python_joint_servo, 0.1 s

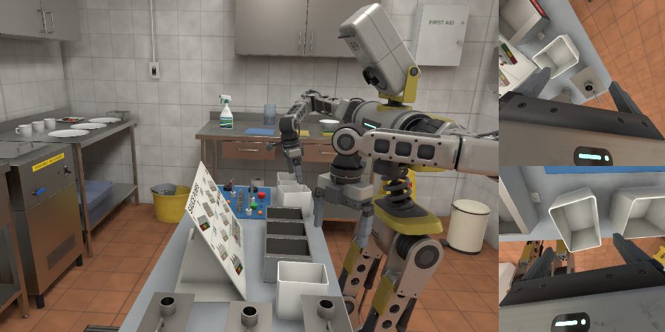R joints 110 76 -123 134 -86 83 56, 261 -280 168, -20 0 -98, -1 -100 0, 110. L joints 129 81 -125 119 -83 91 -113, 350 360 248, 0 0 -100, -50 86 0, 110. Torso joints 466. Base. Camera 671 1033 607, -16 -94 -29, -99 16 2
right.servo_j([1.923, 1.326, -2.151, 2.346, -1.503, 1.453, 0.984])
right.gripper.move(0.110)
left.servo_j([2.254, 1.413, -2.177, 2.075, -1.452, 1.586, -1.980])
left.gripper.move(0.110)
torso.move(0.466)
base.move(0.000, 0.000, 0.000)

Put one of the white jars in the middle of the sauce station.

right.servo_j([1.861, 1.299, -2.175, 2.335, -1.565, 1.394, 0.986])
